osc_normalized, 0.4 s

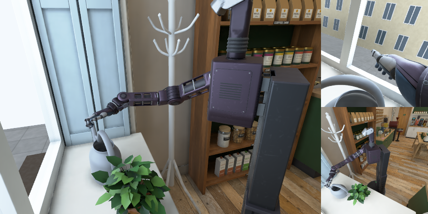R 588 159 244, -13 60 -79, 59 69 43, 0, tips 54 80 67, 19 67 88, 4 71 93, -11 66 89, -27 57 76. Camera -22 705 657, 43 -82 -37, -89 -45 -2

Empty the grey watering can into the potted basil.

[-0.102, 0.053, -0.196, 0.000, 0.000, 0.000, 1.00, 0.000, 0.000, 0.000, 0.000, 0.000, 0.000, 0.000, 0.000, 0.000, 0.000, 0.000, 0.000, 0.000, 0.000, 0.000]
